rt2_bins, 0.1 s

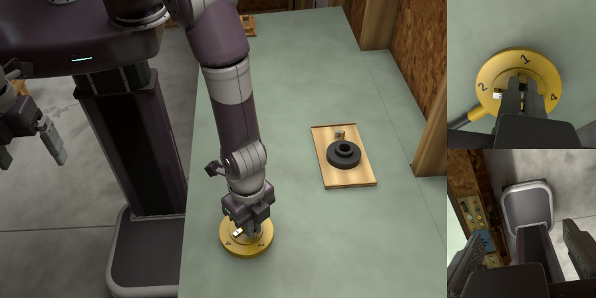R 350 4 282, 0 0 -100, 0 -100 0, 94. L 381 383 53, 0 1 -100, 60 -80 0, 8. Base. Camera 829 396 757, -70 -7 -71, 1 99 -11

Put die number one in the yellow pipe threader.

0 128 128 128 128 128 128 0 128 128 125 128 128 128 255 128 128 128
